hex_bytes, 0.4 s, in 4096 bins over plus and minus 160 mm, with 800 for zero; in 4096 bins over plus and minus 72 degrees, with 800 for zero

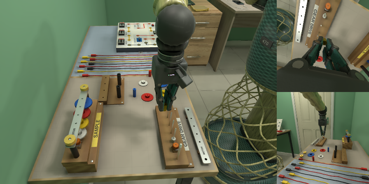R 80 383 405, 0 100 0, -99 -1 -14, 11. Camera 499, 0 65 76, 100 -1 0

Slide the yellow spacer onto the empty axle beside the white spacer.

98870C808802800877FFF
